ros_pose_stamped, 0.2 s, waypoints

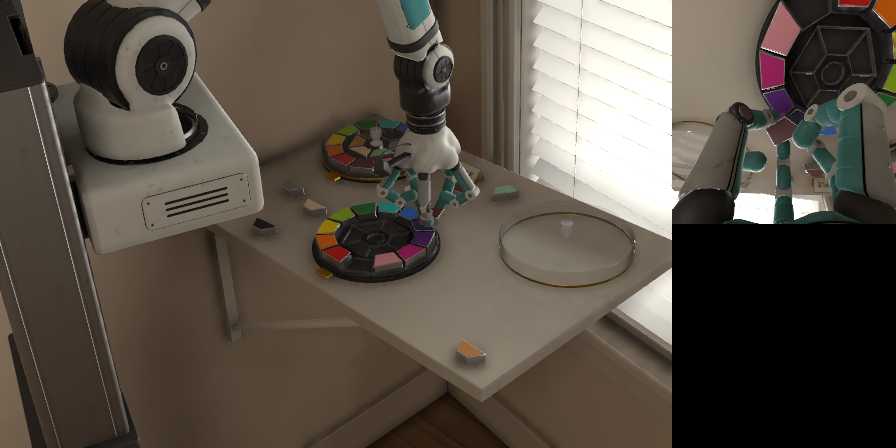R 505 178 65, 0 -1 -100, 54 84 -1, 29, tips 0 -24 147, 26 -9 108, 13 17 146, -13 17 147, -25 -9 108. Base. Camera -103 -1139 956, 27 80 -53, 93 -37 -8
pose: {position: {x: 0.5048, y: 0.1781, z: 0.0650}, orientation: {x: 0.284, y: 0.959, z: -0.004, w: 0.001}}
gripper: {position: 0.0290}
thumb: {thumb_x: 0.0000, thumb_y: -0.0241, thumb_z: 0.1466}
index: {index_x: 0.0257, index_y: -0.0086, index_z: 0.1082}
middle: {middle_x: 0.0128, middle_y: 0.0174, middle_z: 0.1458}
ring: {ring_x: -0.0133, ring_y: 0.0173, ring_z: 0.1467}
little: {little_x: -0.0255, little_y: -0.0087, little_z: 0.1081}
base: {forward: 0.0000, left: 0.0000, turn_left: 0.000}

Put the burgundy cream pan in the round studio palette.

pose: {position: {x: 0.4869, y: 0.1742, z: 0.0650}, orientation: {x: 0.492, y: 0.870, z: -0.004, w: 0.000}}
gripper: {position: 0.0146}
thumb: {thumb_x: 0.0000, thumb_y: -0.0159, thumb_z: 0.1430}
index: {index_x: 0.0260, index_y: -0.0088, index_z: 0.1089}
middle: {middle_x: 0.0103, middle_y: 0.0117, middle_z: 0.1430}
ring: {ring_x: -0.0104, ring_y: 0.0108, ring_z: 0.1438}
little: {little_x: -0.0257, little_y: -0.0084, little_z: 0.1088}
base: {forward: 0.0002, left: 0.0001, turn_left: 0.000}
